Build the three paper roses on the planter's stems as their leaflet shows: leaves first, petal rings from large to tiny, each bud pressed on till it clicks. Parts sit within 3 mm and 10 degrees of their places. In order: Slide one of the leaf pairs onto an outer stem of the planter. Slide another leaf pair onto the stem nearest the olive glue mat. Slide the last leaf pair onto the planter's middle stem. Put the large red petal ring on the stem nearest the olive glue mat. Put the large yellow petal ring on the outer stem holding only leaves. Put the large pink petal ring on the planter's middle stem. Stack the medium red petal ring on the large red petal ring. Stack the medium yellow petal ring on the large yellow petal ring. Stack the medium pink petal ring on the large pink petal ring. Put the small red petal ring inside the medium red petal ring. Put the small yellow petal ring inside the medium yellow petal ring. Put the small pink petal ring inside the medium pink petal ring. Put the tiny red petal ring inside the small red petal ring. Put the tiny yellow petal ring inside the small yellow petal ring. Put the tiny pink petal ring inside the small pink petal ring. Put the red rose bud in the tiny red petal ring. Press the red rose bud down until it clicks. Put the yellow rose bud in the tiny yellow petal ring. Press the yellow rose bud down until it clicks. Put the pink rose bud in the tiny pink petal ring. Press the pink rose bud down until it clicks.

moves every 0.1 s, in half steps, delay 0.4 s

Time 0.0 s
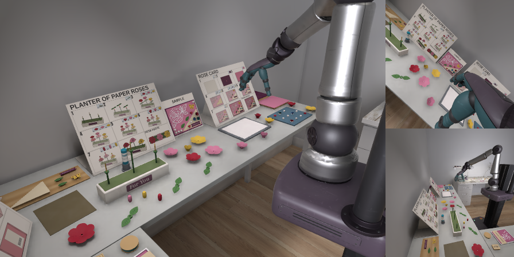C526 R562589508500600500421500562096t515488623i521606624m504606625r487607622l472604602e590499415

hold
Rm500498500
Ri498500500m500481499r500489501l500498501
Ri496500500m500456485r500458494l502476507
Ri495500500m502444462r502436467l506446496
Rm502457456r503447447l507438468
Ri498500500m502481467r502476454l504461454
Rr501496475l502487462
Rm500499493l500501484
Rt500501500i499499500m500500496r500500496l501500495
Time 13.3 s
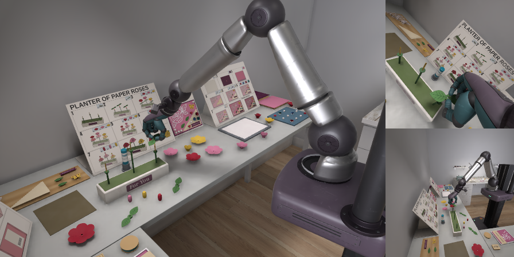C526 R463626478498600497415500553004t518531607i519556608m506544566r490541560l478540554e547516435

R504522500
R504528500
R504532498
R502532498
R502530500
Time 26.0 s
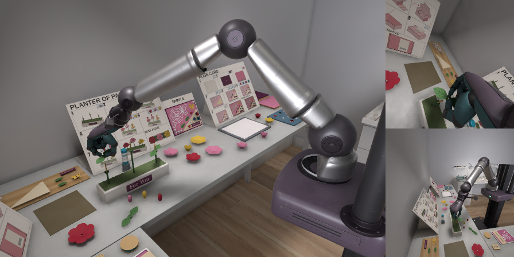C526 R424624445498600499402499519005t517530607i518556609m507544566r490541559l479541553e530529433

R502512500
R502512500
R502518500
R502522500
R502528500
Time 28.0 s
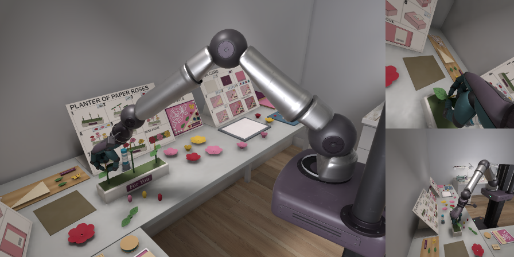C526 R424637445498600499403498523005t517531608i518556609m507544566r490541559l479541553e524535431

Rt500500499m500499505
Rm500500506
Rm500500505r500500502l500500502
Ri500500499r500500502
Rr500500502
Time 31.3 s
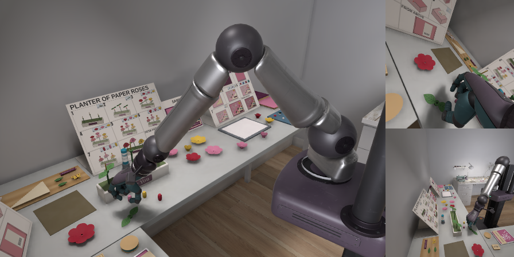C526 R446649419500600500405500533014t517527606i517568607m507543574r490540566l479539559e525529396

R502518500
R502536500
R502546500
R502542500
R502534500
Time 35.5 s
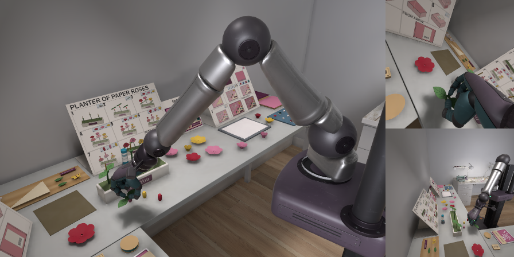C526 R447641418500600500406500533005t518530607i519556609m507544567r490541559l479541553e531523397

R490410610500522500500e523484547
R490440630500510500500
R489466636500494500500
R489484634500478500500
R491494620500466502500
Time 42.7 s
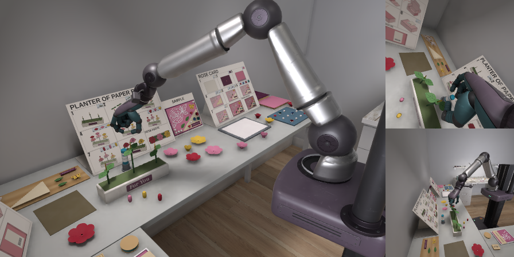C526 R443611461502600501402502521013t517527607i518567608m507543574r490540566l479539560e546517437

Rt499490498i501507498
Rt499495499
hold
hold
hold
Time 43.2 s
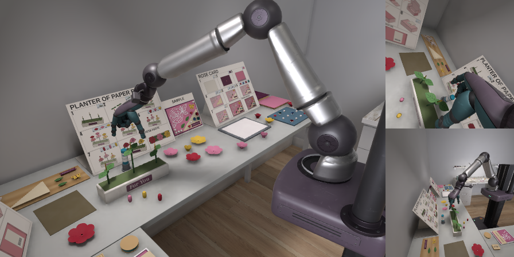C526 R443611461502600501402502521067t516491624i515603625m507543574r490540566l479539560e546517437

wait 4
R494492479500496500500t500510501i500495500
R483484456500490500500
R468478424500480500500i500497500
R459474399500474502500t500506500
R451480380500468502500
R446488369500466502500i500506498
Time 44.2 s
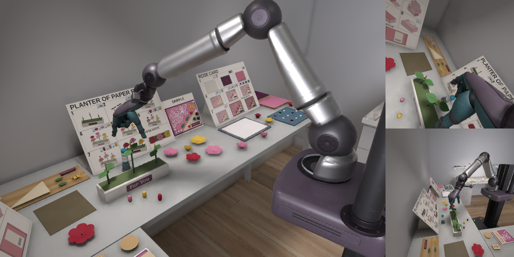C526 R443610460502600501402502520063t515492624i515598626m507543574r490540566l479539560e546517437

R444498365500466502500t500506501i500503499m500500499r500500499l500500499
R444510367500466502500t500501500i500504498m500500501r499500500l501500500
R451540380498470502500
R457572395498474502500r500500501
R464600410498478502500
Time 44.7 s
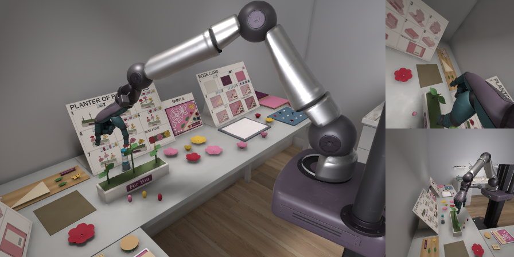C526 R434607442501600501400501503053t515500624i515593627m507543574r490540566l479539560e542519433

R469616418498480502500
R470622424500482504500
R472624426500482504500t500503501i500506499m500500499
R472620428500484502500t500506501i500503500m500500497r500500497l500500498
R473612433500484502500l500500497
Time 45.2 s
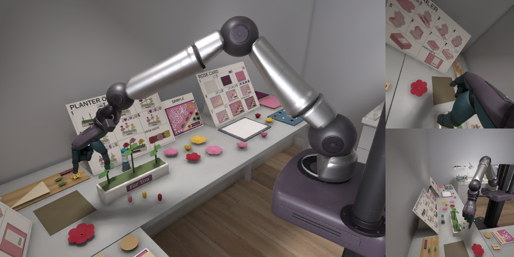C526 R423618417501600500402501482051t515502624i516593627m507543575r490540566l479539560e531527430

R480592445500488502500m500500497r500500497
R484568458500490502500t499495500i499502499m500500502r500500502l500500502
R493540475i499499499
Rt500495499
Rt500498499i500498499
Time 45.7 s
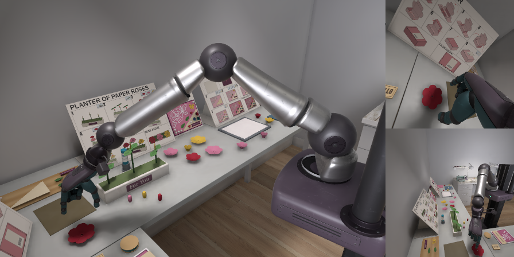C526 R416642403500600500404500470048t515507625i516596627m507543572r490540564l479539557e518542427

Rt500498500i500501500
Rt500505501i500495501m500500498r500500498l500500498
Rt500501500i500498500m499500500r499500500l500500499
R502502500
R502516500t500498499r500500501l500500501
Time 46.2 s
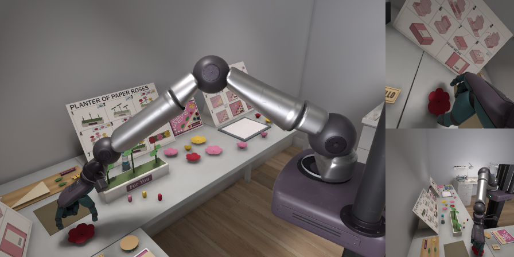C526 R415649399499600500406499467052t515501624i515594625m507543574r490540566l479539560e513550426

R502534500
R504542500t500499500
R504542500
R504534500
R502528500
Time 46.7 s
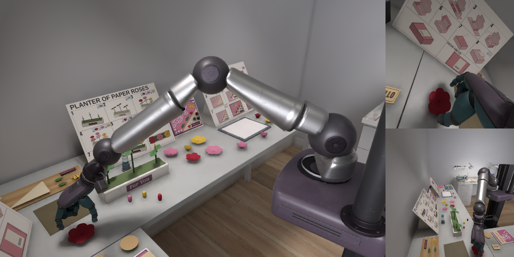C526 R415651398499600500405499467050t515502624i515592625m506543574r490540566l478539559e513550426

R502518500
hold
hold
hold
hold
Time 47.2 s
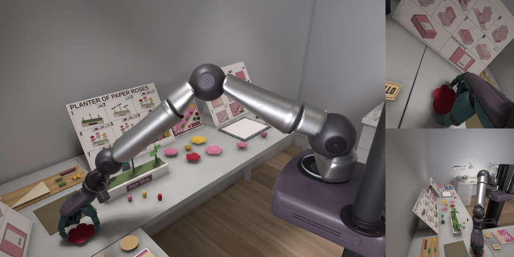C526 R415658399499600500405499467051t515501624i515592625m506543574r490540566l478539560e511555426

Rt500505500i500495500
hold
Ri500495500
Rt500504500i500495500
Rt500504500i500495500
Rt500501500i500499500
Rt500502500i500499500m501500499r500500499l500500499
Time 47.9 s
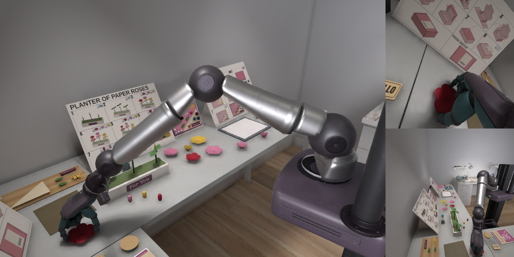C526 R415659398499600500405499467048t515503624i515590625m506543574r490540566l478539560e511556426

Rm501500498r500500498
Rl501500498
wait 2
R502478500
R502456500
R502420500
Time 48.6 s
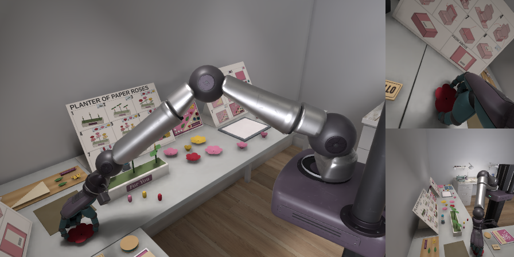C526 R415659399499600500405499467043t515506624i515586625m507543572r490540564l479539558e511556426

R504392502
R503368508498502500500
R506360519498508500500
R509370531500520500500
R514386542500534500500
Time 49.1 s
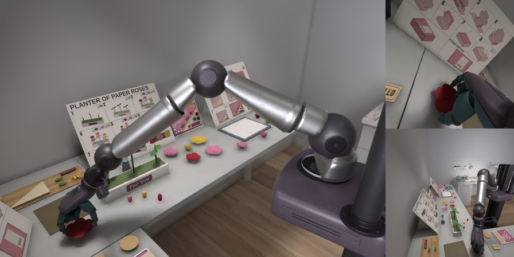C526 R415652398499600500405499467043t515506624i515586625m507543572r490540564l479539558e512553426

R514402552500546500500
R515412562500550500500
R517422568500552500500
R516430572500554500500
R516438572500554500500
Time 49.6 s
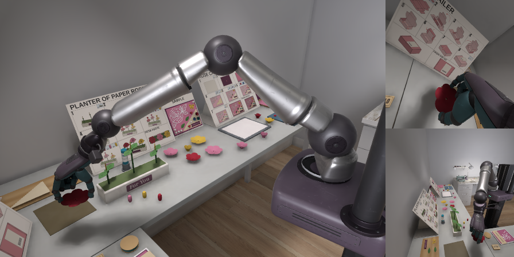C526 R416628403499600500402499479043t515506624i515586625m507543572r490540564l479539558e520537424

R516446570502554500500
R516454570502552500500
R518462570502552500500
R518468570502552500500
R518476570502554498500
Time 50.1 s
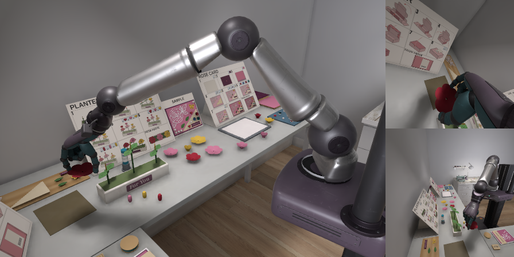C526 R419614417499600500401499515043t515506624i515586625m507543572r490540564l479539558e527526414

R516484570502554498500
R517492568500554500500
R515502562500552500500
R514514556500550500500
R511546543502536500500
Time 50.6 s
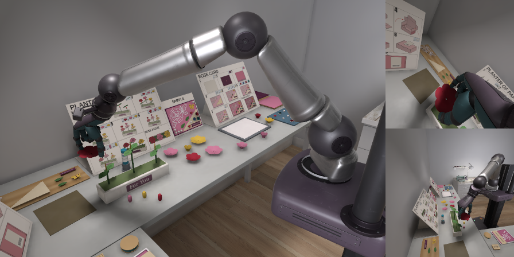C526 R422607431499600501413499549043t515506624i515586625m507543572r490540564l479539558e530523406

R508576535502522500500
R508582521
R507570513
R506544505
hold
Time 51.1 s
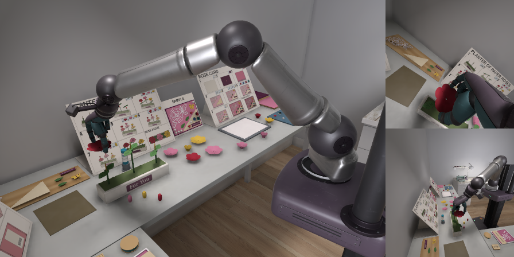C526 R424611442500600501433499574043t515506624i515586625m507543572r490540564l479539558e526527401

hold
R502500500
hold
hold
R504502500
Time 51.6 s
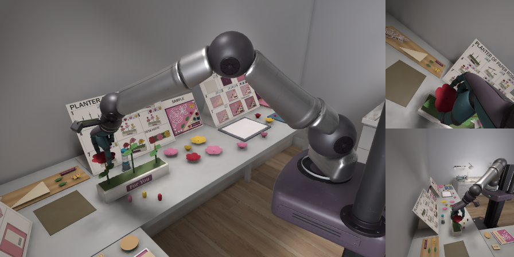C526 R425622444500600501435499576043t515506624i515586625m507543572r490540564l479539558e522532400

R504508500
R504512500500502500500
R504514500
R502514500
R502516500
R502522500
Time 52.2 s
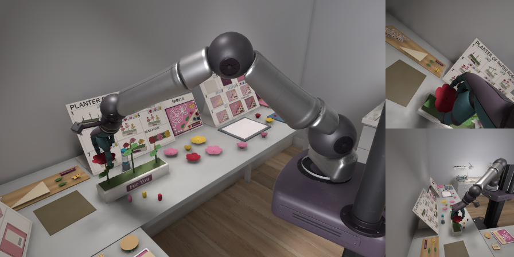C526 R425623444500600501435499576043t515506624i515586625m507543572r490540564l479539558e522533400

R504528500
R504530500
R504528500
R502520500
hold
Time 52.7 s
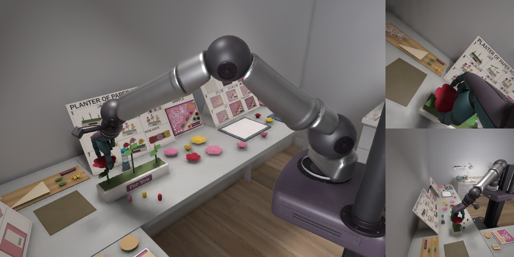C526 R425627444500600501435499576043t515506624i515586625m507543572r490540564l479539558e520534399

hold
hold
hold
Rt500501500
Rt500499500i500499500
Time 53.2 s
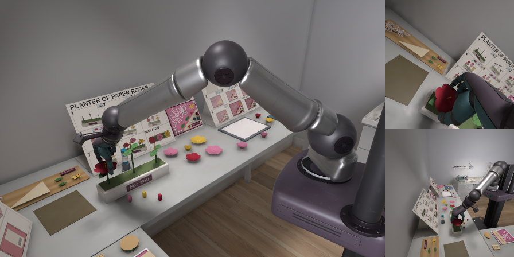C526 R425631444500600501435499576043t515506624i515586625m507543572r490540564l479539558e519537399

Rt500498500i500502500
Rt500497500i500503500
hold
Rt500499500i500502500m500500501l500500501
Rr500500501
Rm500500502
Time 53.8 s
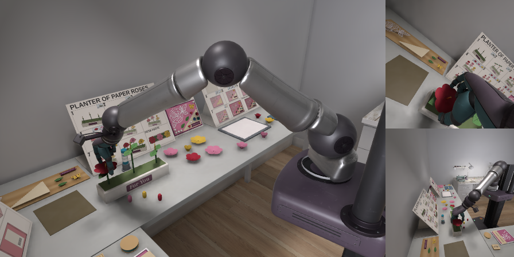C526 R425632444500600501435499576045t515505624i515587625m507543572r490540564l479539558e519537399

Rr500500502l500500501
hold
Rl500500501
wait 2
R504476500t500498500i500503500
R504448500
R502412500
R506388503
R518380520
R536390542
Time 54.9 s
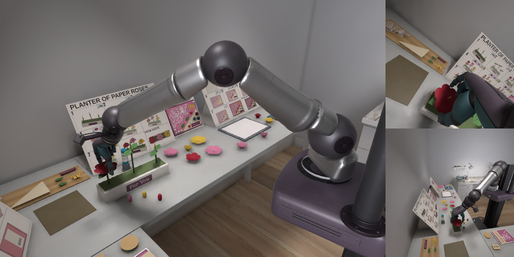C526 R425631444500600501435499576048t515503624i515590625m507543574r490540566l479539560e519537399

R559422571
R576456593
R591482609
R594494615500502500500
R596498615
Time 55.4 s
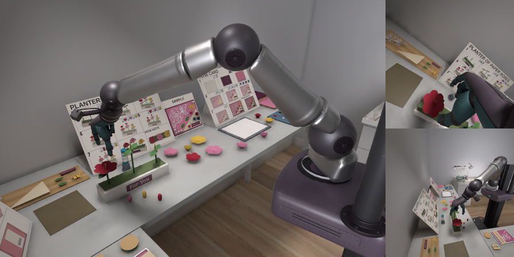C526 R426614445500600502435499576051t515502624i515592625m507543574r490540566l479539560e526527401

R596498615500504500500
R598498617
R598498617500504502500
R598504617500506502500
R596514615
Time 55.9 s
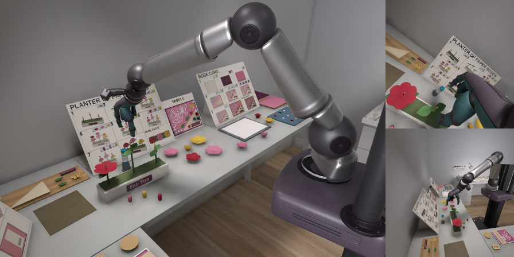C526 R443607466500600501436499577051t515502624i515592625m507543574r490540566l479539560e536518410

R591536611500506500500
R587554604
R584570600500504500500
R582578597500504500500
R582582597500506500500
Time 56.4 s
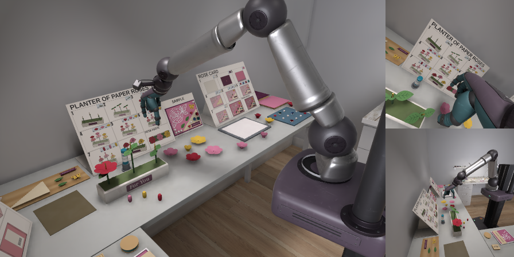C526 R462607489499600501438499578051t515502624i515592625m507543574r490540566l479539560e544514421

R582582597
R582582597500504502500
R580582597500504502500
R580582597500504502500
R580582595
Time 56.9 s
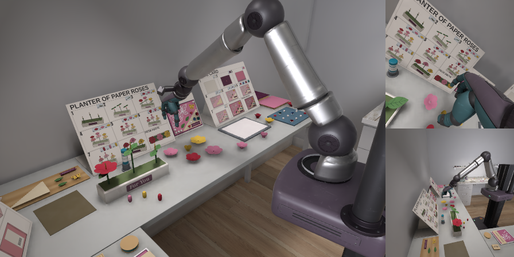C526 R478620509500600501440499580051t515502624i515592625m507543574r490540566l479539560e547517436

R578578593500504500500
R573574586
R559560571
R544544553502502502500
R529526531
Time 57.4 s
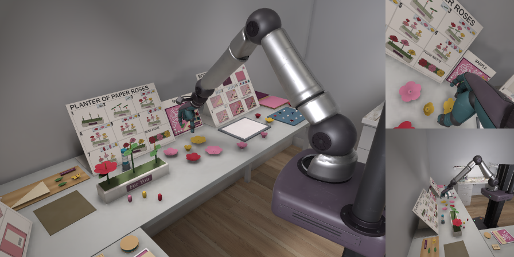C526 R494637528500600501442499582051t515502624i515593625m507543574r490540566l479539560e552525455

hold
hold
hold
hold
hold
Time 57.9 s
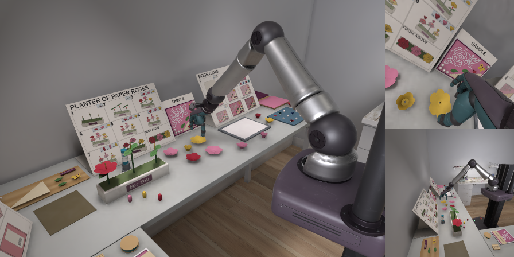C526 R505649541499600501444499583051t515502624i515593625m507543574r490540566l479539560e559534469

hold
R500498498
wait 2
R500518498
R500536498
R500546496
R500544498
R500536498
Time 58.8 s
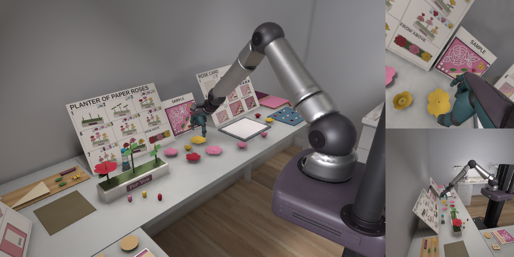C526 R506649542499600501444498583051t515502624i515593625m507543574r490540566l479539560e560534470

R502528498
R502518498
hold
hold
hold
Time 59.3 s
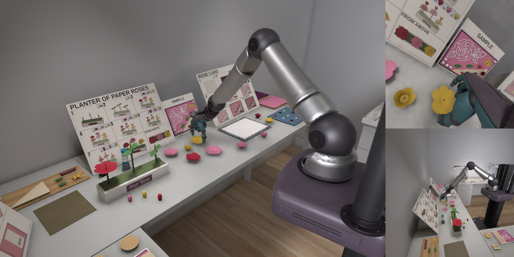C526 R506657542499600501444499583051t515502624i515593625m507543574r490540566l479539560e558539472

R500500498
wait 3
Rt500505500i500495500
R502498500
hold
Rt500504500i500495500
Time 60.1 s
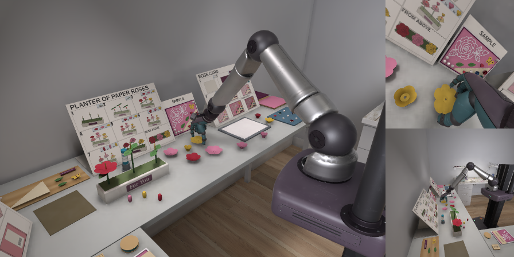C526 R506659542499600501444498583051t515502624i515593625m507543574r490540566l479539560e557541473

Rt500504500i500495500
Rt501500500i501500500
Rt501502500i501499500m500500499r500500499l500500499
Rt500502500m500500498r500500498
Ri500497500l500501498
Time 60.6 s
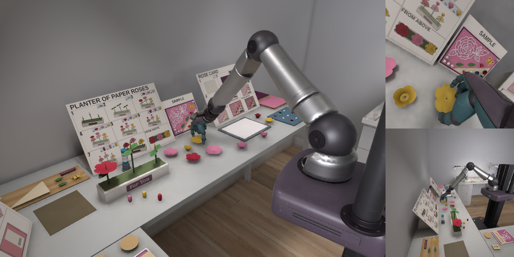C526 R506659542499600501444499583043t515507624i515587625m507543574r490540566l479539560e557541473

Rm500500498r500500498
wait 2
R500480498
R497460494
R483442472
R468434446500498500500
